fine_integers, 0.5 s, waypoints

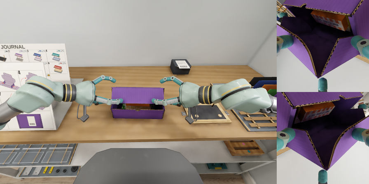R 447 -103 145, 50 71 -48, -1 57 82, 99, tips 0 -57 147, 50 30 146, -50 29 147. L 452 110 145, 47 -74 -48, 4 56 -83, 100, tips 0 57 147, 51 -29 146, -50 -29 146. Base. Head 0 43. Camera 107 0 476, 73 0 -68, 0 -100 0
44711,-10343,14529,3229,23445,12386,9899,0,-5651,14668,4983,2977,14636,-5021,2891,14667,45205,10959,14485,-2665,23642,-12667,9995,0,5730,14675,5129,-2910,14593,-4978,-2908,14636,0,0,0,-6,7429

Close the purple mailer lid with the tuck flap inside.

45000,-10891,11788,2876,24755,14351,10058,0,-5748,14683,5087,2870,14636,-5036,2856,14682,45610,11451,11739,-2321,24979,-14540,9979,0,5831,14674,5029,-2710,14693,-5004,-2932,14635,3,-11,1,1,7428
